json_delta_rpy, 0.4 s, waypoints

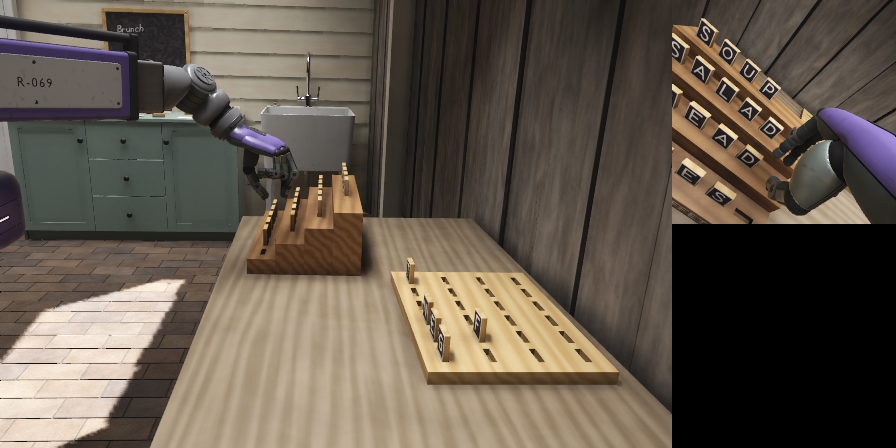R 458 461 142, 15 0 -99, 99 2 15, 21, tips 15 29 122, 24 65 123, 6 66 123, -9 31 78, -18 32 70. Base. Camera 526 -543 382, 5 96 -29, 100 -4 3

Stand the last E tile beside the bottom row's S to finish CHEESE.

{"arm": {"position": {"x": 96.2, "y": -130.8, "z": 3.5}, "rotation": {"roll": 0.1, "pitch": 1.0, "yaw": -0.2}, "thumb": {"thumb_x": -0.2, "thumb_y": -0.3, "thumb_z": 0.0}, "index": {"index_x": 0.2, "index_y": -0.1, "index_z": 0.0}, "middle": {"middle_x": 0.0, "middle_y": 0.1, "middle_z": 0.0}, "ring": {"ring_x": -0.1, "ring_y": -0.1, "ring_z": -1.1}, "little": {"little_x": 0.4, "little_y": 0.4, "little_z": 0.8}}, "base": {"forward": -0.1, "left": 0.0, "turn_left": 0.0}}
